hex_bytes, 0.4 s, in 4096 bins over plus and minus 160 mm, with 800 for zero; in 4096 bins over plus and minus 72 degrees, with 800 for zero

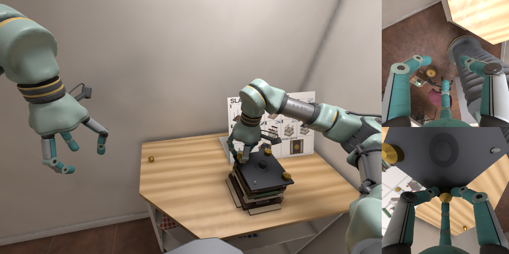R 183 453 420, 0 100 0, -91 0 -41, 28, tips 0 -22 146, 18 11 146, -19 11 147. L -256 289 270, 0 100 0, 93 0 36, 63, tips 0 40 147, 35 -20 147, -35 -20 147. Base. Camera 605, 0 61 79, 100 0 0

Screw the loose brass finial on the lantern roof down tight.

7FF8028068057FF25BC938007F18018118088007F48008008008008008008008008D5800800800800800800800800800800800800
